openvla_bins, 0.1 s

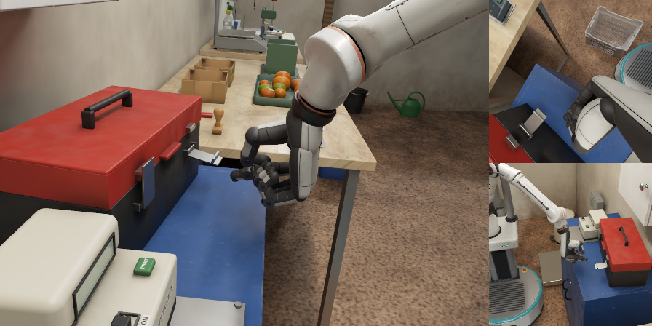R -9 24 743, -83 33 45, 54 70 48, 0, tips 29 62 114, 25 65 176, 9 62 106, -14 57 93, -31 55 85. Camera 396, 7 -92 -39

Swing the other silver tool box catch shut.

127 128 143 127 130 131 0 128 128 128 128 128 128 128 128 128 128 128 128 128 128 128
